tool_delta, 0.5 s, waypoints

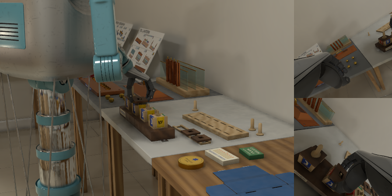R -40 456 1896, 0 100 0, 95 0 32, 49, tips 16 11 124, 21 75 125, 4 75 126. L -373 336 2196, 12 99 -9, -85 5 -52, 12, tips 15 -33 124, 21 -60 126, 4 -61 125. Base. Camera 553, -1 23 97, 100 3 0

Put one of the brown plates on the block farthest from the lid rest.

R500504510497490497485t501515498i500491498m499494498 L500500500500500500499t500501500i500499500m500500500 B500500500
